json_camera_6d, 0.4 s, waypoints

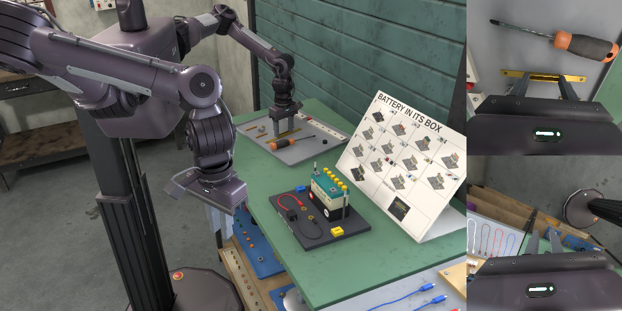R -23 141 767, 8 84 53, -75 -30 59, 21. L 207 -98 1631, 8 85 53, -84 34 -41, 59. Base. Camera 814, -8 -85 -52
{"right": {"position": [-0.023, 0.141, 0.767], "rotation": [-0.654, 0.445, -0.612, -0.753, -0.297, 0.588], "gripper": 0.021}, "left": {"position": [0.207, -0.098, 1.631], "rotation": [0.529, 0.411, -0.743, -0.845, 0.339, -0.414], "gripper": 0.059}, "base": [0.000, 0.000, 0.000]}

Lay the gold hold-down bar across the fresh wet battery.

{"right": {"position": [-0.023, 0.141, 0.767], "rotation": [-0.654, 0.446, -0.612, -0.753, -0.298, 0.587], "gripper": 0.021}, "left": {"position": [0.207, -0.116, 1.616], "rotation": [0.536, 0.409, -0.739, -0.841, 0.341, -0.421], "gripper": 0.049}, "base": [0.000, 0.000, 0.000]}
